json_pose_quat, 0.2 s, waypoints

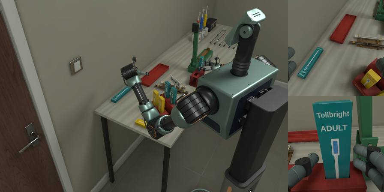R 651 -545 130, 93 32 -20, 32 -95 0, 51, tips 0 -35 146, 12 34 147, -12 34 147. L 642 88 324, 58 -60 -54, -75 -66 -7, 122, tips 0 70 145, 12 -69 147, -12 -69 147. Base. Camera -392 837 1130, 62 -49 -61, -62 -79 0
{"right": {"position": [0.651, -0.545, 0.130], "rotation": [0.105, -0.765, -0.127, -0.622], "gripper": 0.051, "thumb": [0.000, -0.035, 0.146], "index": [0.012, 0.034, 0.147], "middle": [-0.012, 0.034, 0.147]}, "left": {"position": [0.642, 0.088, 0.324], "rotation": [0.168, 0.793, -0.377, 0.449], "gripper": 0.122, "thumb": [0.000, 0.070, 0.145], "index": [0.012, -0.069, 0.147], "middle": [-0.012, -0.069, 0.147]}, "base": [0.000, 0.000, 0.000]}

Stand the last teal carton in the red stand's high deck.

{"right": {"position": [0.644, -0.548, 0.132], "gripper": 0.052, "middle": [-0.012, 0.035, 0.147]}, "left": {"position": [0.642, 0.088, 0.323], "thumb": [0.000, 0.071, 0.145], "middle": [-0.012, -0.070, 0.147]}}
